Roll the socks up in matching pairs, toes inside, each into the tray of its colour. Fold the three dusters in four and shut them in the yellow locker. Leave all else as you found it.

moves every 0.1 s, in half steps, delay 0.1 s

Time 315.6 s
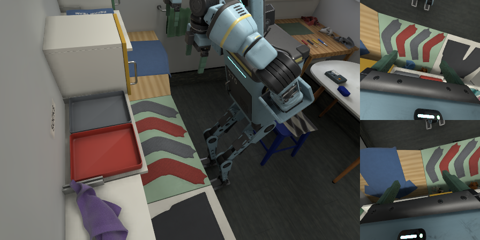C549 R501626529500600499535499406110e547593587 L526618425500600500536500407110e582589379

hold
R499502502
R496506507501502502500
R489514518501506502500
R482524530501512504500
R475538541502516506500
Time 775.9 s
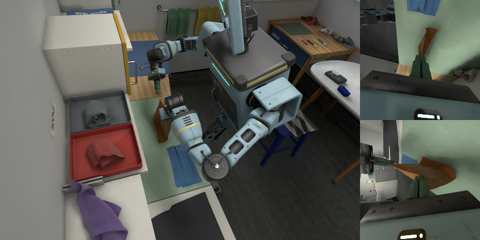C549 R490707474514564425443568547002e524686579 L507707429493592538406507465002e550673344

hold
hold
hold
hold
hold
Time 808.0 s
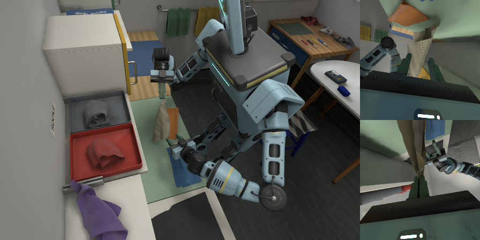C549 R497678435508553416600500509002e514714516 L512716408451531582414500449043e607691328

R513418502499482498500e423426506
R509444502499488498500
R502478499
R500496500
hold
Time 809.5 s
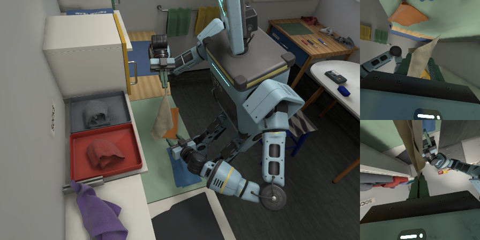C549 R499661436519553417598500522002e499700517 L512716408451531582414500449043e607691328

hold
hold
hold
hold
hold
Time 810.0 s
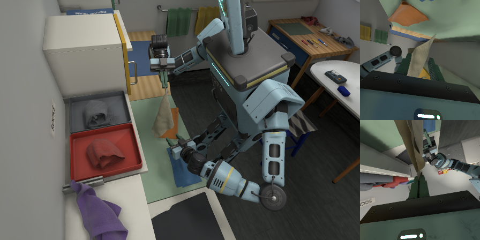C549 R499661436519553417598500522002e499700517 L512716408451531582414500449043e607691328

hold
hold
hold
hold
hold
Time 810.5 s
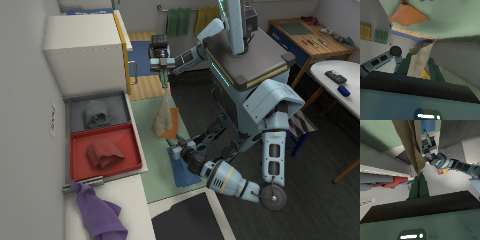C549 R499661436519553417598500522002e499700517 L512716408451531582414500449043e607691328

hold
hold
hold
hold
hold
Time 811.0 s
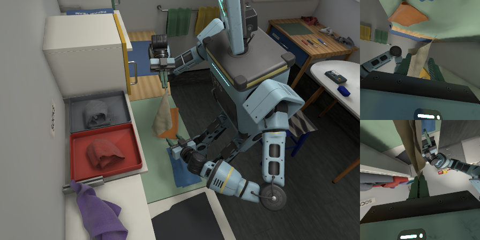C549 R499661436519553417598500522002e499700517 L512716408451531582414500449043e607691328

hold
hold
hold
hold
hold
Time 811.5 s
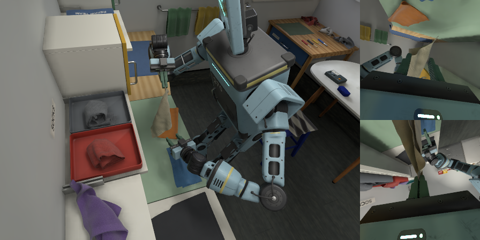C549 R499661436519553417598500522002e499700517 L512716408451531582414500449043e607691328

hold
hold
hold
hold
hold
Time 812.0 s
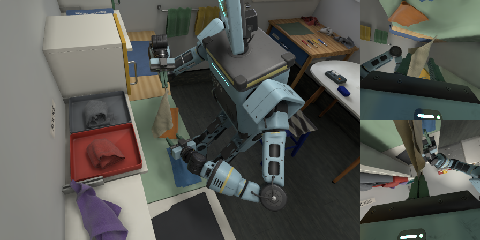C549 R499661436519553417598500522002e499700517 L512716408451531582414500449043e607691328

hold
hold
hold
hold
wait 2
R496500495498512501500 L502498501502496501500
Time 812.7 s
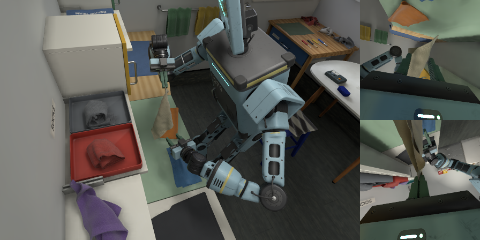C549 R499661436519553417598500522002e499700517 L512716408451531582414500449043e607691328

R495500489498524501500 L504498501505494503500
R494500487500526500500 L504500501507492504500
R492500488500526500500 L504500501507492504500
R492500488500528500500 L503498503506492505500
R493500490498528501500 L502498501506492505497
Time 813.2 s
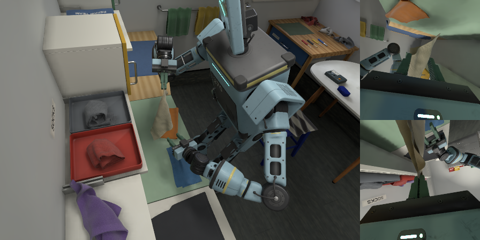C549 R498661433503553415600500503002e499700516 L513715408446526580417500444043e610692329

R493500490498528501500 L504498501507492504500
R492500488500528500500 L504500501507492504500
R492500488500526500500 L502500501506492505500
R491500490500526500500 L502498501506492505500
R493500492500526500500 L502498501506492505500
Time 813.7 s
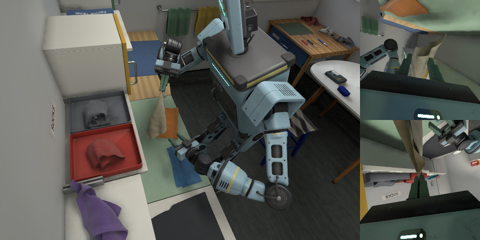C549 R496661430481553417597500477002e499700513 L513715408439519577421500438040e615694332

R493500490501524502500e493488483 L502498501506492505500
R493500490500524500500e490486488 L502498499505492503500
R493500492500522500500e487482491 L502500501505494503497
R493500492500522500500e487484485 L501500502504494505500
R493500490500522500500e493488477 L501500502504492505500
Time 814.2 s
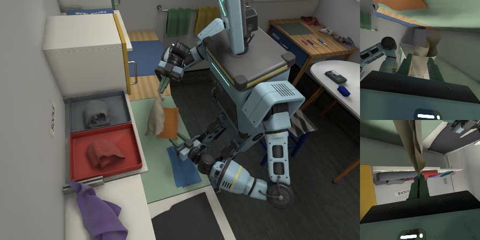C549 R494661428464553423590500457002e497696509 L514715409434514574426500433040e619698335

R493500490500522500500 L501498502506492505500
R493498492500524500500 L503500503506494505500
R493500492500524500500 L501500502503494503500
R493500492500522500500 L501498502503494503500
R493500492500522500500 L501498502506492505500
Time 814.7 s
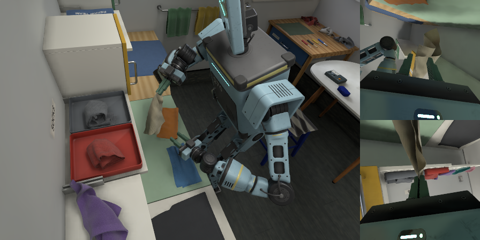C549 R492661425447553434578500437002e496693501 L514715409428507569430500428037e623702340

R495500491500522500500 L501500504506492505500
R496500495500514500500e496488487
Le497498497
hold
hold
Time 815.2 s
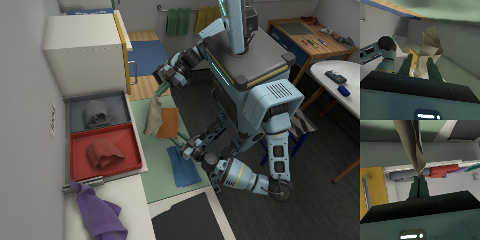C549 R491661423437553443568500426002e495690496 L515714410425503566434500425037e626705344

hold
hold
hold
hold
hold
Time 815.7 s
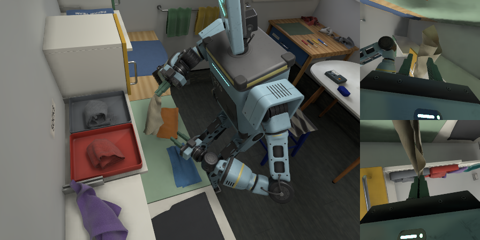C549 R491661423438553442568500427002e495691496 L515714410425503566434500425037e626705343

hold
hold
hold
hold
hold
